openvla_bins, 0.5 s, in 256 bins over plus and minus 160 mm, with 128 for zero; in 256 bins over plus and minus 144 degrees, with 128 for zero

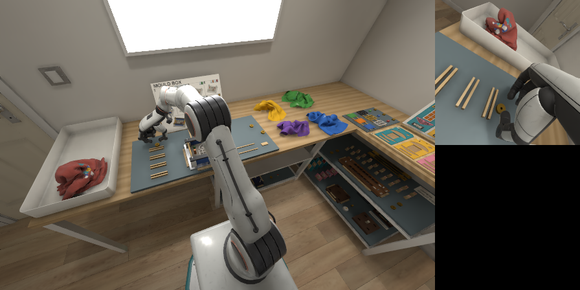R -351 -19 865, -1 68 74, -98 15 -15, 17, tips 24 39 155, 24 94 157, 9 62 106, -14 57 94, -31 56 84. Base. Camera 669, 0 -68 -74

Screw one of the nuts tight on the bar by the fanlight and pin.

128 144 145 128 128 128 31 128 128 128 128 128 128 128 128 128 128 128 128 128 128 128 128 128 128
